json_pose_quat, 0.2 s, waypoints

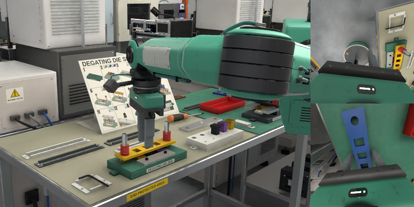R 350 -854 12, 0 0 -100, 44 90 0, 62. L 452 352 181, 0 0 -100, 61 -79 0, 35. Base. Camera 181 1216 522, 27 -93 -27, -96 -28 1
{"right": {"position": [0.350, -0.854, 0.012], "rotation": [0.002, -0.228, -0.974, 0.001], "gripper": 0.062}, "left": {"position": [0.452, 0.352, 0.181], "rotation": [0.001, -0.947, -0.321, -0.001], "gripper": 0.035}, "base": [0.000, 0.000, 0.000]}

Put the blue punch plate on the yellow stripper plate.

{"right": {"position": [0.350, -0.855, 0.014], "rotation": [0.003, -0.229, -0.973, -0.002], "gripper": 0.038}, "left": {"position": [0.452, 0.353, 0.180], "rotation": [0.001, -0.947, -0.321, 0.000]}, "base": [0.000, 0.000, 0.001]}
